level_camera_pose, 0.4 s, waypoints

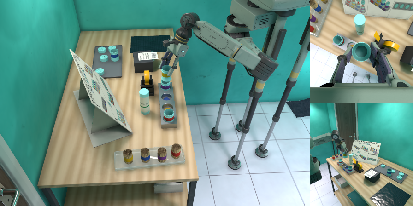R 45 814 1055, -39 89 -21, -48 0 88, 48. Base. Camera 1031, -1 70 71, 100 2 0
R511703514461589479452500588048 B500500500

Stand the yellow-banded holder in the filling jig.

R513716513461589478451501587039
